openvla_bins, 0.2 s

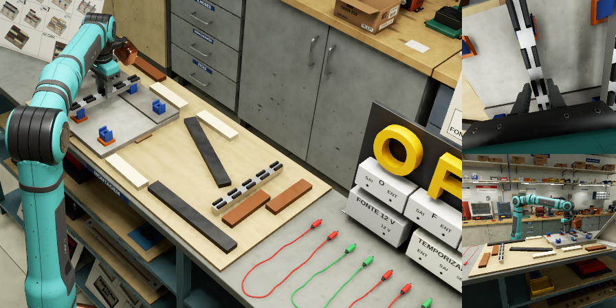R -390 -193 1965, -5 75 66, -70 -50 51, 32. Camera 2119, 5 -75 -66

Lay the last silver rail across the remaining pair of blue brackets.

129 121 122 128 128 128 89
